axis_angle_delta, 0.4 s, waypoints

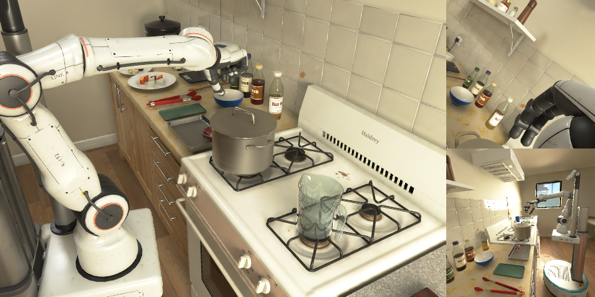R 456 314 353, 26 35 -90, 57 70 43, 34, tips 21 38 177, 34 94 178, 9 94 178, -14 57 94, -30 55 85. Base. Camera 164 -775 793, 22 83 -51, 97 -25 0

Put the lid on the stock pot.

done
